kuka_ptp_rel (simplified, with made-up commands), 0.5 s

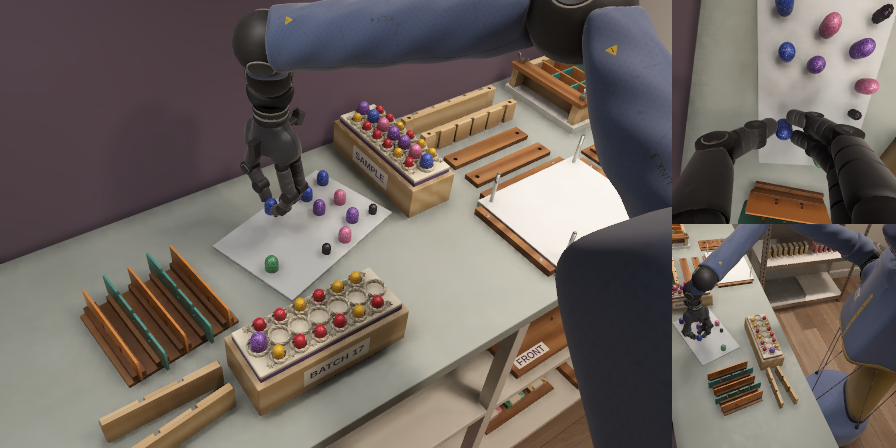R joints 115 -3 -123 73 -63 34 -54, 863 153 76, 0 0 -100, -76 -65 0, 13, tips 0 -20 176, 15 12 176, -15 20 178. Torso joints 594. Camera -24 235 866, 70 -16 -69, -18 -98 4

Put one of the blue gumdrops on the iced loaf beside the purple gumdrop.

PTP_REL {A1 6.25, A2 4.20, A3 7.12, A4 13.06, A5 -3.12, A6 -0.76, A7 7.89}
GRIP(0.0)
